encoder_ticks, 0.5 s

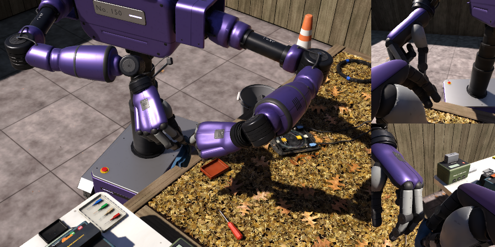R joints 92 -13 -90 94 -127 61 -78, 490 463 897, -29 45 -84, 90 42 -8, 0, tips 26 70 219, 42 90 220, 11 92 221, -18 75 98, -39 74 89. L joints 7 83 -1 102 130 -95 -46, 432 588 880, -51 -16 -84, -31 95 0, 52, tips 27 -42 218, 42 -121 219, 11 -121 219, -17 -70 116, -37 -68 104. Torso joints 344. Camera 1665 1085 2066, -69 -35 -63, -45 89 0
3100,1904,1023,3112,602,2740,1157,0,26,70,219,42,90,220,11,92,221,-18,75,98,-39,74,89,2130,2989,2040,3212,3530,970,1522,52,27,-42,218,42,-121,219,11,-121,219,-17,-70,116,-37,-68,104,344

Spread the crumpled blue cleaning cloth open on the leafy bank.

3100,1904,1023,3112,602,2739,1157,0,28,92,212,39,79,216,10,80,215,-18,75,98,-38,74,89,2249,2952,1954,3114,3518,914,1580,52,27,-42,218,42,-122,219,11,-121,219,-17,-71,115,-37,-68,104,344
